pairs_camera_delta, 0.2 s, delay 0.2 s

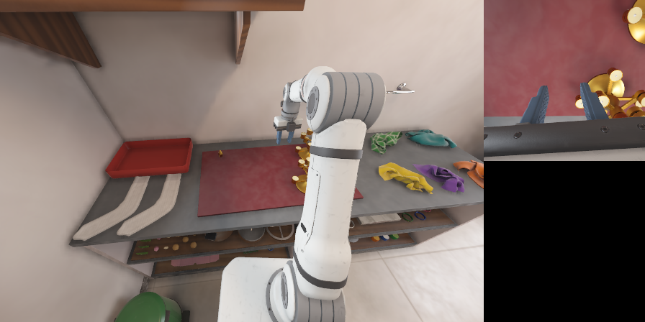R 200 -97 765, 1 73 68, 98 -14 14, 43. Base. Camera 691, 0 -71 -70

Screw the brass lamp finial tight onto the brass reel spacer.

position x=-88 y=+5 z=+55 rotation rx=+0.8 ry=-12.7 rz=-12.1 | base forward=+0 left=+0 turn_left=+0.0
